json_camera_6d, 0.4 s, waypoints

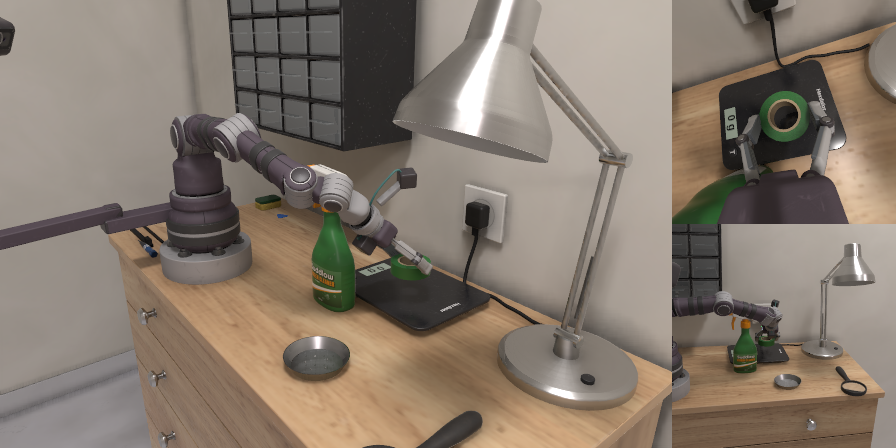R 112 54 817, 59 51 62, 58 27 -77, 60. Camera 1142, -2 -94 -34
{"arm": {"position": [0.112, 0.054, 0.817], "rotation": [0.561, -0.817, 0.133, 0.577, 0.270, -0.771], "gripper": 0.060}}

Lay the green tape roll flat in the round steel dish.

{"arm": {"position": [0.082, 0.074, 0.759], "rotation": [0.684, -0.708, -0.176, 0.111, 0.340, -0.934], "gripper": 0.054}}
